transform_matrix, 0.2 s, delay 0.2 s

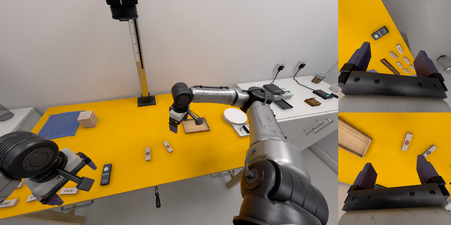R 353 -427 205, 0 0 -100, 7 100 0, 87. L 498 -27 266, 0 0 -100, 0 100 0, 94. Base. Camera 201 -71 663, 36 -61 -71, -86 -50 0
right matrix: -0.997 0.071 -0.001 0.353 0.071 0.997 0.000 -0.427 0.001 0.000 -1.000 0.205; gripper: 0.087
left matrix: -1.000 0.000 0.000 0.498 0.000 1.000 0.000 -0.027 0.000 0.000 -1.000 0.266; gripper: 0.094
base: 0.000 0.000 0.000

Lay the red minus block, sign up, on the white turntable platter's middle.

right matrix: -0.959 0.285 -0.002 0.378 0.285 0.959 0.002 -0.399 0.002 0.001 -1.000 0.120; gripper: 0.060
left matrix: -1.000 0.000 0.000 0.498 0.000 1.000 0.000 -0.026 0.000 0.000 -1.000 0.266
